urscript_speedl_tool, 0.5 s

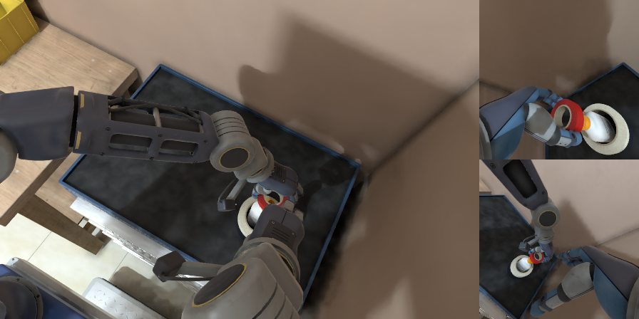R 68 456 92, 0 100 0, 48 0 88, 81, tips 13 -10 103, 18 89 104, 3 90 105, -11 90 102. L 125 648 221, 0 100 0, -99 0 12, 55, tips 13 -4 105, 20 -71 106, 5 -72 105, -8 -35 47. Camera 850, 8 90 42, 100 -8 0

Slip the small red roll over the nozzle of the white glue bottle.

speedl(in_tool([0.000, 0.000, 0.000, 0.00, 0.00, 0.00]), a=5) # right
rq_move(0) # right
set_thumb([0.000, 0.000, 0.000]) # right
set_index([0.000, 0.000, 0.000]) # right
set_middle([0.000, 0.000, 0.000]) # right
set_ring([0.000, 0.000, 0.000]) # right
speedl(in_tool([0.004, 0.002, 0.026, -0.01, 0.02, 0.00]), a=5) # left
rq_move(127) # left
set_thumb([0.000, 0.000, 0.000]) # left
set_index([0.000, 0.000, 0.000]) # left
set_middle([0.000, 0.000, 0.000]) # left
set_ring([0.000, 0.000, 0.000]) # left
